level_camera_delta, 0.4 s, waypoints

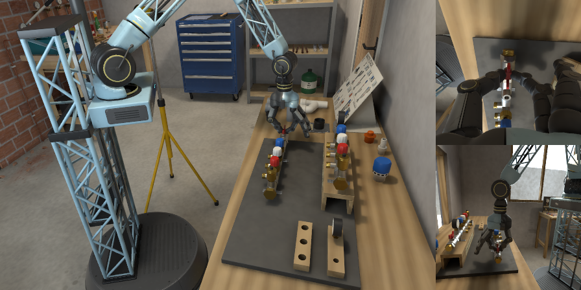R 237 627 1171, 3 100 0, 96 -3 -29, 6, tips 0 -16 174, 30 98 175, 0 13 177, -30 95 176. Base. Camera 733, -3 51 86, 100 7 0

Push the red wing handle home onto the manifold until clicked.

R500498500500499502494t500517492i500500500m500473487r500500499 B500500499
